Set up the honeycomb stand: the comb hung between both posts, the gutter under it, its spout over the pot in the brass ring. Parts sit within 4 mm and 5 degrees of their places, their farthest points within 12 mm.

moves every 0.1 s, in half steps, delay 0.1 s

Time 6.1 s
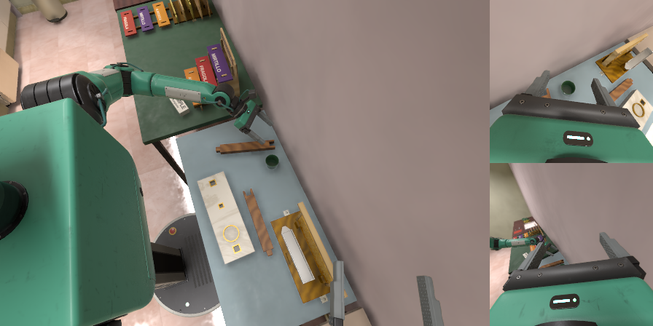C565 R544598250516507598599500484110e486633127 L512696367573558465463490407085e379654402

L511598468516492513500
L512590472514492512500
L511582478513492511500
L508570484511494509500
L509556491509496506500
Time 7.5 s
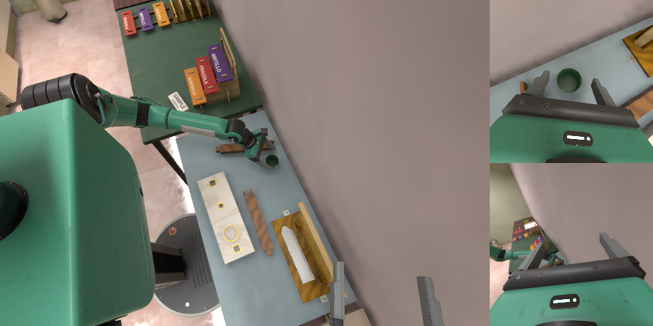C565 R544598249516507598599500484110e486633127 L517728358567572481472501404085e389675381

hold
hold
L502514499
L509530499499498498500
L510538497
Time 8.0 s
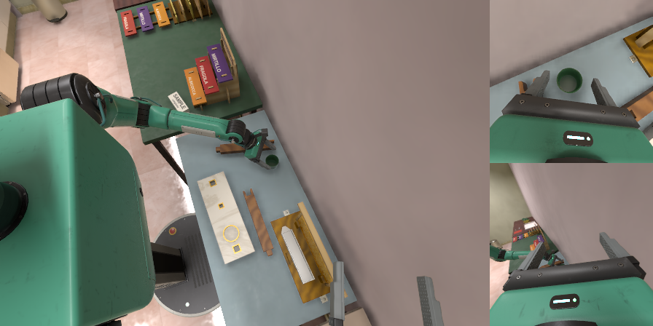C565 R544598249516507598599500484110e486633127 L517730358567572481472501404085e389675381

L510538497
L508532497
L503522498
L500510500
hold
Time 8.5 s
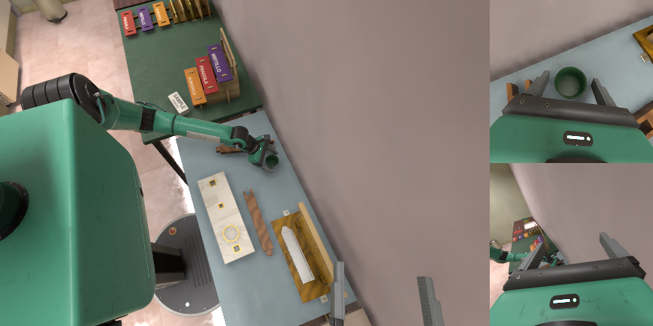C565 R544598249516507598599500484110e486633127 L520738357568571481473500404085e393678378

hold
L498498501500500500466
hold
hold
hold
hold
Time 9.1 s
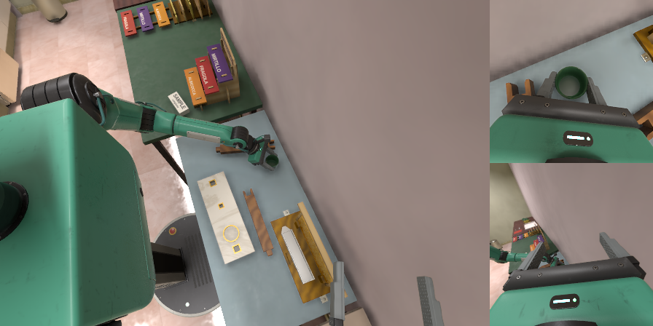C565 R544598249516507598599500484110e486633127 L520738357567571481473501404058e393678378

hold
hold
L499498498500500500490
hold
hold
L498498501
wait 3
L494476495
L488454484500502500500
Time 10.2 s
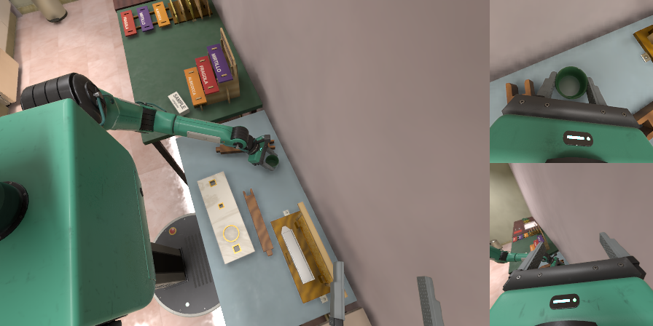C565 R544598249516507598599500484110e486633127 L520738357567572481473500404058e393678377

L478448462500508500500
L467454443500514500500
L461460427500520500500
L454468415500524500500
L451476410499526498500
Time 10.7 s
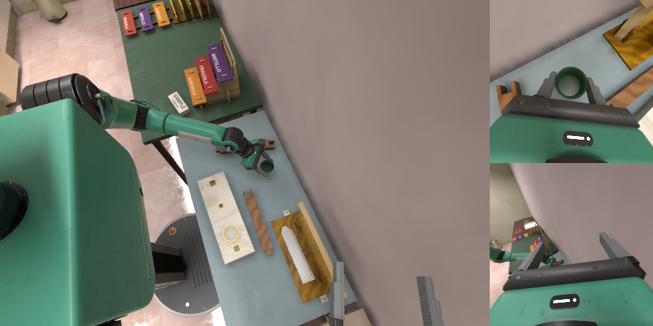C565 R544598249516507598599500484110e486633127 L512726343564572474462501408058e387676379

L450482408497526500500
L447486408498526501500
L448486409500526500500
L448488409500528500500
L447490408500528500500
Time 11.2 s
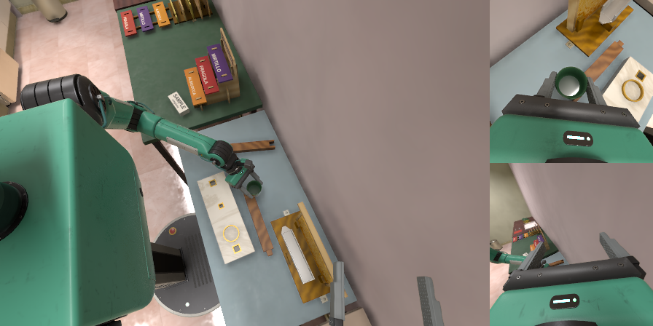C565 R544598249516507598599500484110e486633127 L498721318556572459440501420058e383676378

L447490408500526500500
L448492409497526500500
L448496409497526500500e509508489
L448500412500526500500
L453506420500524500500
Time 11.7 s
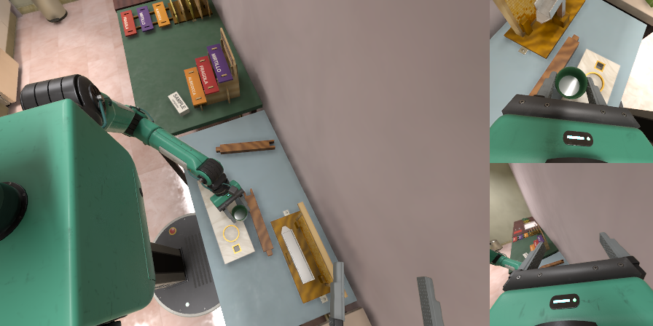C565 R544598249516507598599500484110e486633127 L484720292544572446422501437058e382678375

L460514433498520501500
L468524451498518501500
L479528471500514500500
L489518488
L496506498
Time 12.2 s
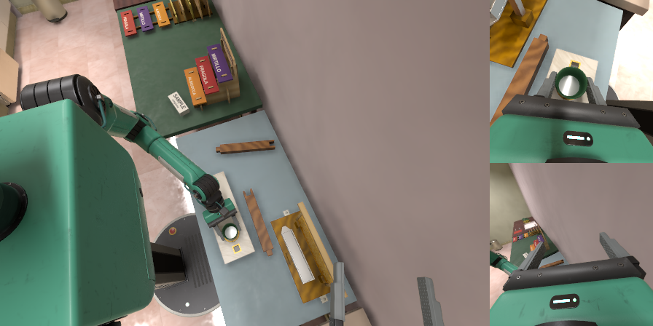C565 R544598249516507598599500484110e486633127 L476726278535572439413501451058e384681370

hold
hold
L497504502
L498510504
L498514504
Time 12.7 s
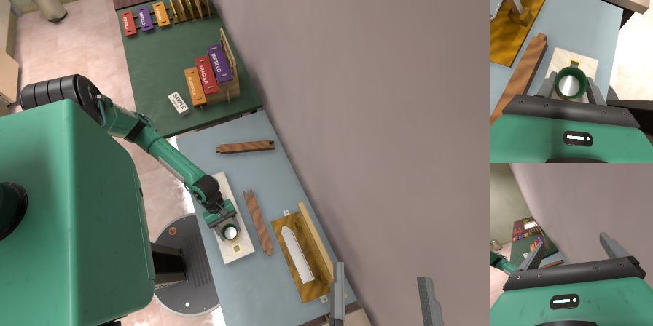C565 R544598249516507598599500484110e486633127 L476727278535572439413501451058e384681370

L497512502
L497512500
L497512500
hold
hold
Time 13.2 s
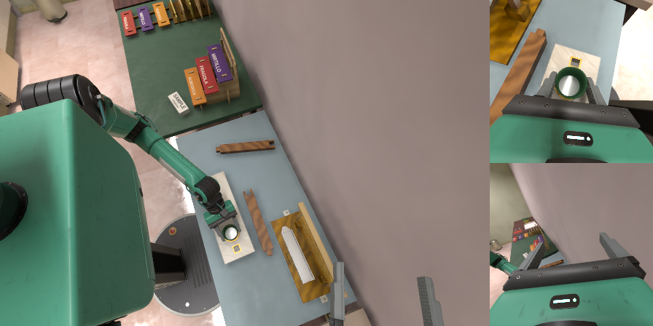C565 R544598249516507598599500484110e486633127 L476730278535571439413500451058e384681370

L497504502502502499522
hold
L498500501500500500500
hold
hold
hold
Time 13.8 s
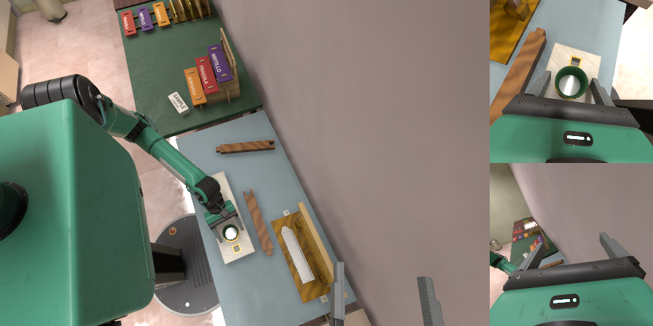C565 R544598249516507598599500484110e486633127 L476731278534572439413501451080e385681370

L499472506500500500491
L501442509
L511424509
L527420503502502499500
L545422495503504500500
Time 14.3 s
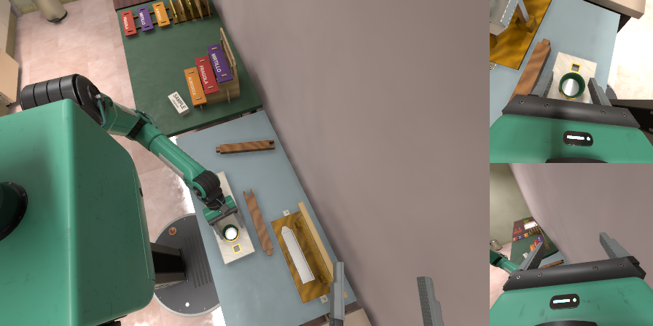C565 R544598249516507598599500484110e486633127 L478718280534572439413501451071e386680372

L562428488504506502500
L575440481504506502500
L581452477504506502500
L585462474504506502500
L588468472503506500500
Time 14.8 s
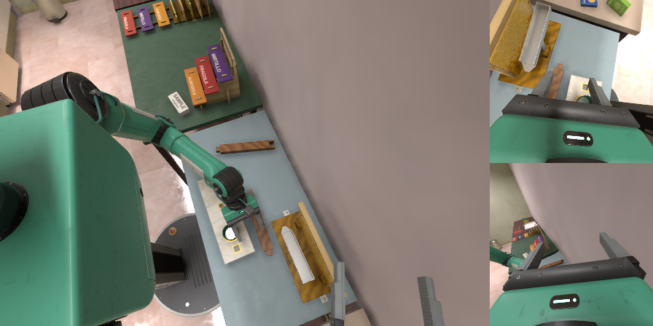C565 R544598249516507598599500484110e486633127 L497702275530575441410501456071e409684367

L588476472503506500500
L590482471506506501500
L588492469506506501500
L585504467503506500500
L570522470503506500500
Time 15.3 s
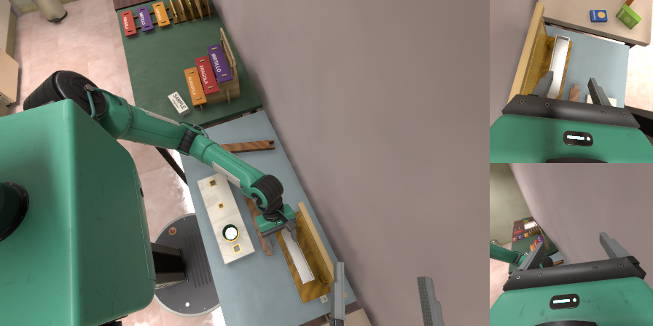C565 R544598249516507598599500484110e486633127 L522698266525578442408501462071e437681356

L553536475503506500500
L530542484
L513540491502502499500e507504478
L502526496
hold
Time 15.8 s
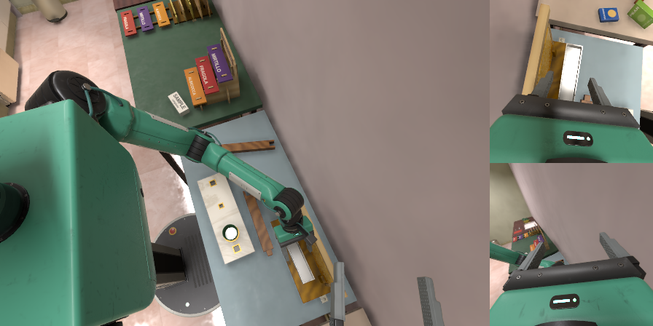C565 R544598249516507598599500484110e486633127 L533708260522579443406501466071e448679348

hold
L498498501500500500500
hold
hold
Le521480527
Le540460553
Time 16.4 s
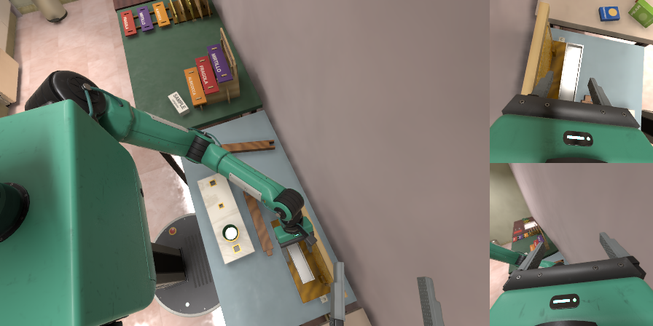C565 R544598249516507598599500484110e486633127 L533708260522579443406501466071e448679347

Le547450560
Le548446554
Le549442549
Le550438543
Le550436536
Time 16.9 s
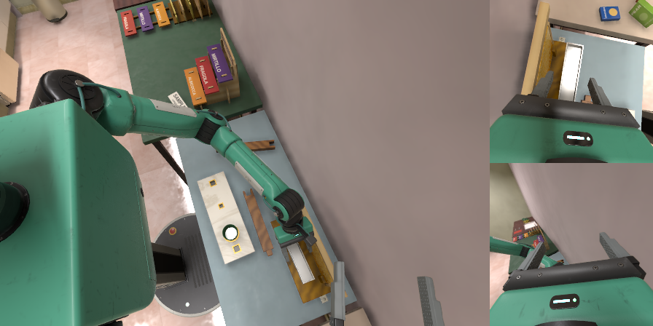C565 R544598249516507598599500484110e486633127 L533708260522579443406501466071e460666361

L498498504500500500500e551434530
Le549432524
Le546432516
Le530456508
hold
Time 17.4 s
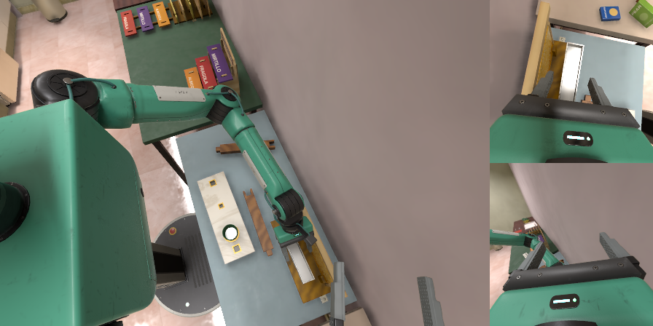C565 R544598249516507598599500484110e486633127 L533708260522579443406501466071e473648369

hold
hold
hold
L500516500
L500532497503500500500
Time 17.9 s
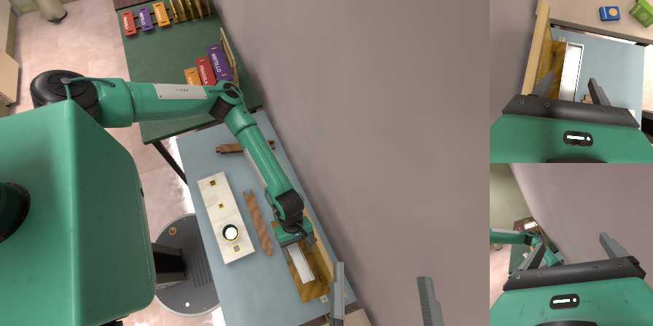C565 R544598249516507598599500484110e486633127 L533709260522579443406501466071e474646370

L500540493
L500538490500500500500
L500530493
L500520497
L499508498
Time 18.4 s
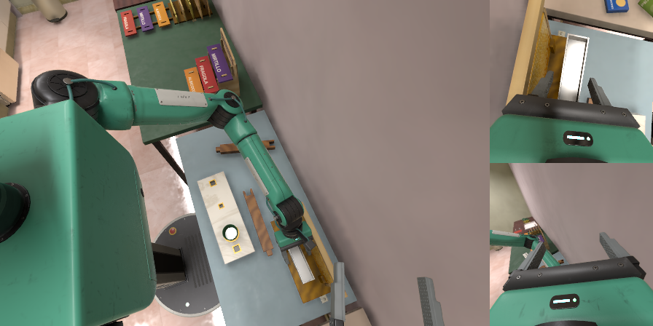C565 R544598249516507598599500484110e486633127 L534719258521580443406501466071e473650365

hold
hold
L497498500500500500460
L498498501500500500460
L498498501500500500460
L497498502500500500460
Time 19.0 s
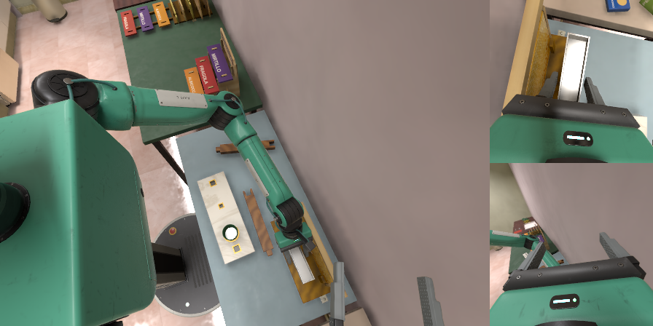C565 R544598249516507598599500484110e486633127 L534720257521580444406501466043e473651364

L497498502500500500490
L498498501500500500490
L497498500500500500490
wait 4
L498472501
L497444502
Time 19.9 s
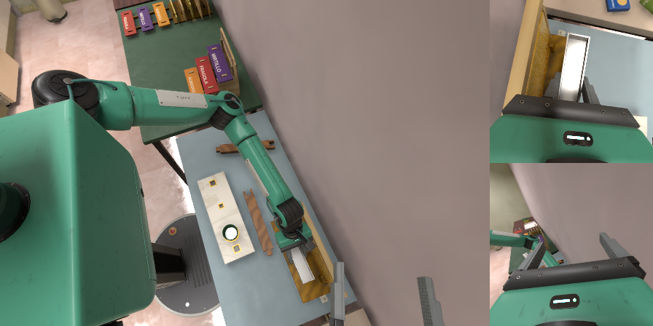C565 R544598249516507598599500484110e486633127 L534720257521580444406501466040e473651364

L492424506500506500500
L481420508499514498500
L475436513500524500500
L469454515500532500500
L464470515498536501500
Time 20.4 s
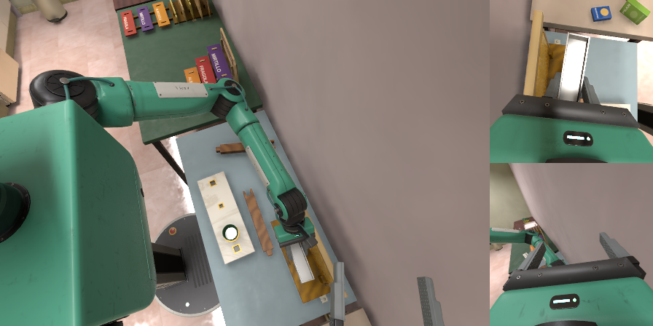C565 R544598249516507598599500484110e486633127 L531702259515580442403501476040e476643370

L461480518498538501500
L462486519500540500500
L461490521500538500500
L459494522498538501500
L459496522498538501500
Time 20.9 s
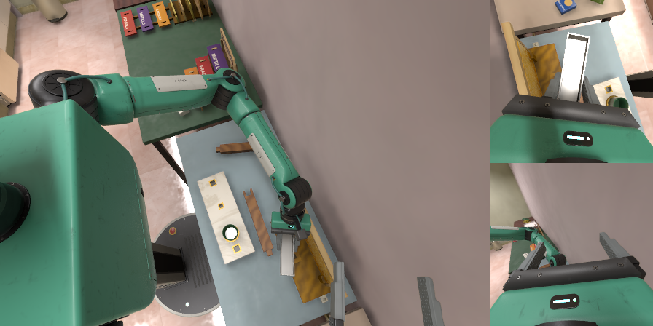C565 R544598249516507598599500484110e486633127 L521698264494580440401501511040e476638375

L459498522500538500500
L460498523500538500500
L460498523500538500500
L460498523500538500500
L460498523500538500500
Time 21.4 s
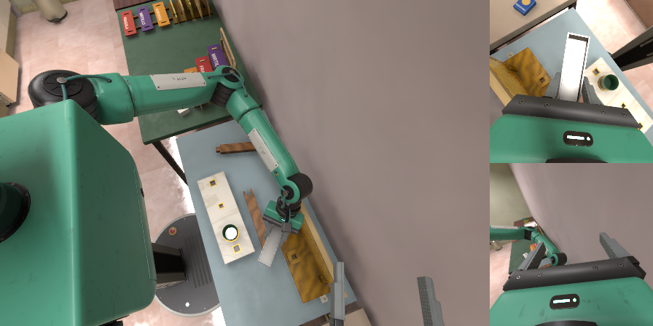C565 R544598249516507598599500484110e486633127 L511697270473580446411501546040e475638376

L461496525500538500500
L461496525500538500500e509488496
L461498525500540500500e511486495
L461498525500540500500
L462498527500538500500
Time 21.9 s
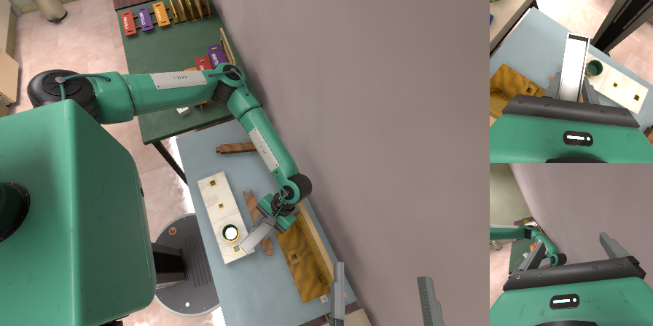C565 R544598249516507598599500484110e486633127 L501698277456580459434501575040e476635376

L462498527501538502500
L461498525501538502500
L463496524500538500500
L464498525500538500500
L465498527500538500500
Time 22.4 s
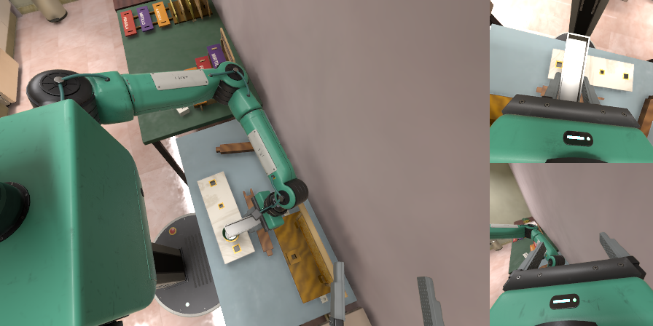C565 R544598249516507598599500484110e486633127 L491698284444580479465501594040e478633375

L465498527500538500500
L465498527498538501500
L465498527498538501500
L465500527500538500500
L467502526502538499500
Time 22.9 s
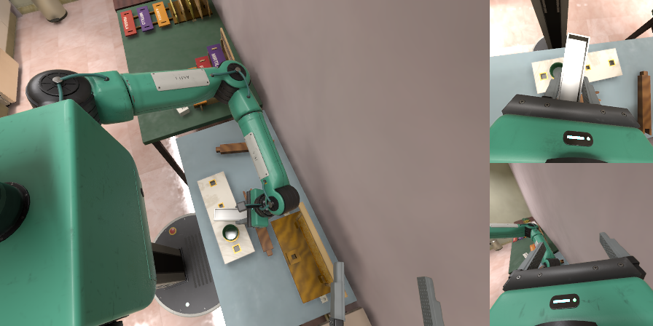C565 R544598249516507598599500484110e486633127 L482698291440580500501502600040e480631374

L467502526500536500500
L467502526500538500500
L467502526501538502500
L468504525501538502500
L471506525500538500500
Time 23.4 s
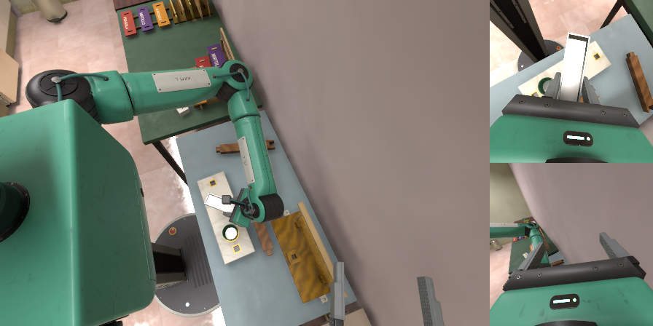C565 R544598249516507598599500484110e486633127 L473699298444580522537501593040e482630373

L470508524500538500500
L470510524500538500500
L471512525500538500500
L475514523500536500500
L475518520500538500500
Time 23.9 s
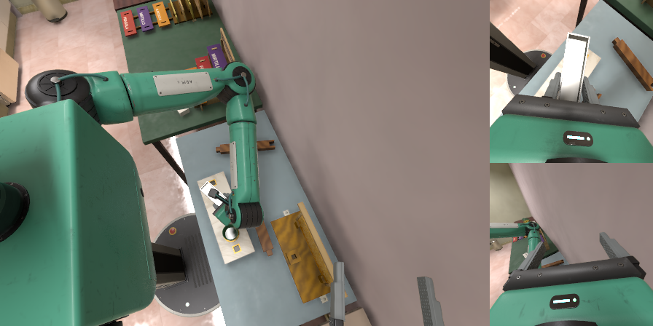C565 R544598249516507598599500484110e486633127 L466702305455580541568501573040e483629370

L480522517500538500500
L484526516500538500500
L491528511500534500500
L495526506500530500500
L498516504500518500500
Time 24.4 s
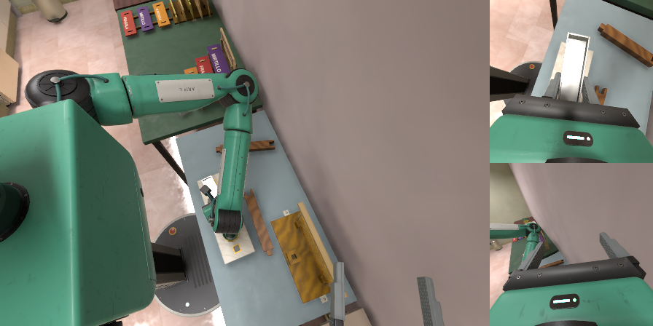C565 R544598249516507598599500484110e486633127 L462709309472580554589501545040e485630365

L498504501500506500500
hold
hold
L495506503497500500500
L495516506496500498500
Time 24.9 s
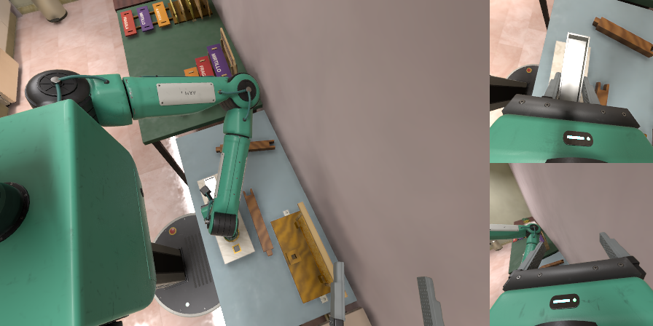C565 R544598249516507598599500484110e486633127 L462711309477580556593501538040e486631363

L496518505
L497518502
L497518500
L497520500
L497524502
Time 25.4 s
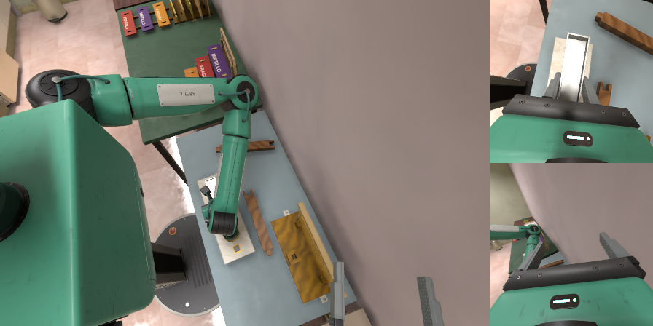C565 R544598249516507598599500484110e486633127 L461716310478581555593501537040e485633363

L497526502
L497520502
hold
hold
L497506502499500498517
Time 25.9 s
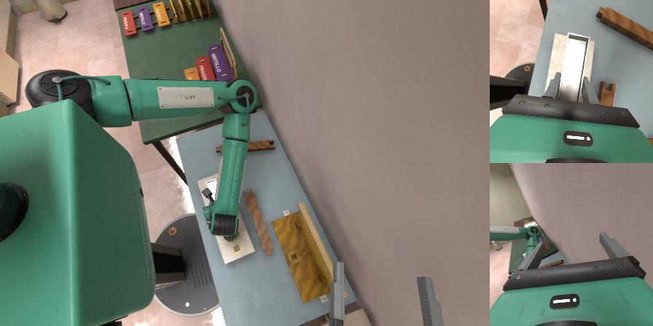C565 R544598249516507598599500484110e486633127 L462720310477581555593501537040e484635362

hold
hold
hold
hold
hold
L499468498500500500507
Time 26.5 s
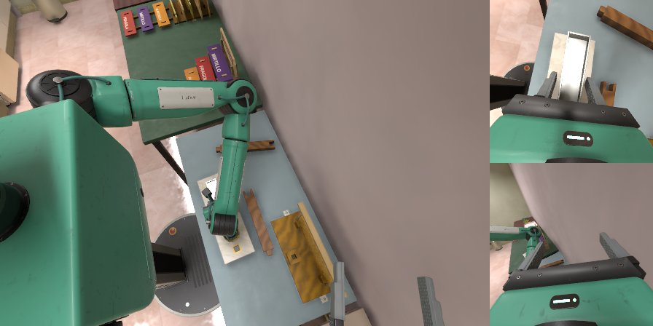C565 R544598249516507598599500484110e486633127 L461721310478581554593500537057e484635362

L501438494500498500500
L500430493500490500500
L500434493499480498500
L499446496500472497500
L498462497502466496500
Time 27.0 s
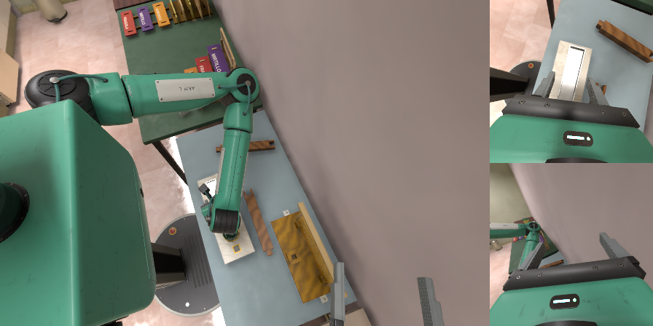C565 R544598249516507598599500484110e486633127 L462706308473581551588500547064e486628365

L499470496502464496500
L499472496500464497500
L502472496500462497500
L502472496502462496500
L504474495502462496500
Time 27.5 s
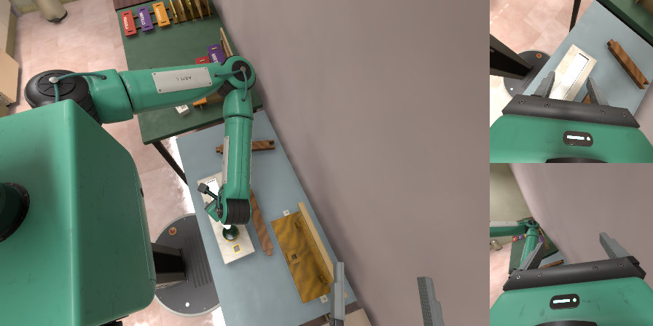C565 R544598249516507598599500484110e486633127 L463697307459582541567496575064e483626373

L508476494500462497500
L514480495500464497500
L518484497500464497500
L519490499499464496500
L522498499501462494500
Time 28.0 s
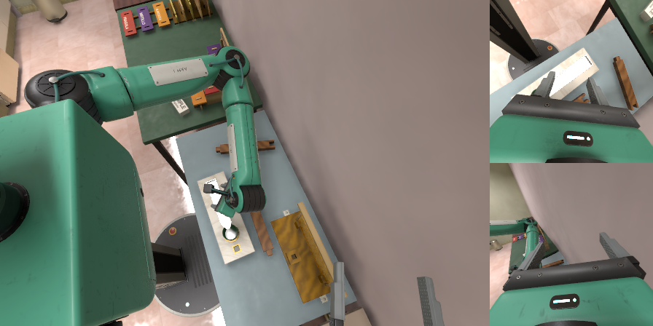C565 R544598249516507598599500484110e486633127 L467692305450583525536494593064e479624380

L522508499502462496500
L522514499500464497500
L520516501500464497500
L519516499502464496500
L516518498501464494500
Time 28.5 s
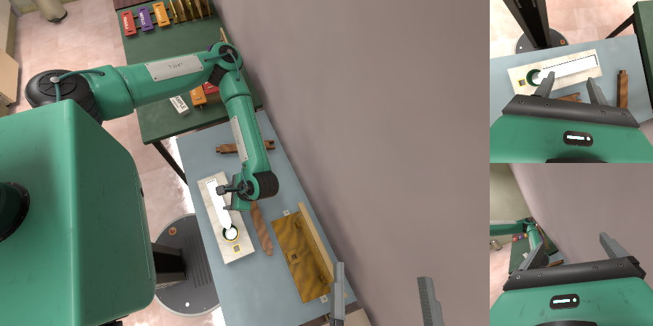C565 R544598249516507598599500484110e486633127 L474695305446584507501492600064e474626386

L517520500499462496500
L517522500499462496500
L517522500502462496500
L517522500502464496500
L517522500501464494500
